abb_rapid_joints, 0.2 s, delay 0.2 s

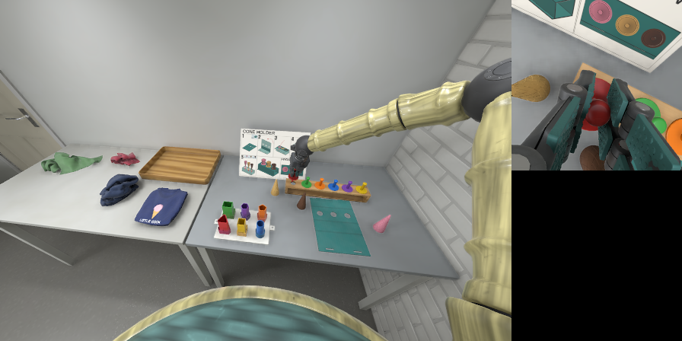R joints 119 22 37 99 -87 -37 63, 840 -104 957, 35 6 -94, 16 -99 0, 16. Torso joints 713. Base. Camera 134 10 1569, 74 10 -66, 13 -99 0
MoveAbsJ [119.2,22.3,37.0,99.4,-86.7,-36.9,62.6], vmax, fine, tool0;
g_MoveTo 15.5;
Set_torso [713.2];
Set_base [0.0,0.0,0.0];

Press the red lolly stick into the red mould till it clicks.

MoveAbsJ [123.1,19.0,39.2,107.6,-89.7,-37.8,69.2], vmax, fine, tool0;
g_MoveTo 0.0;
Set_torso [714.3];
Set_base [0.1,0.0,0.0];
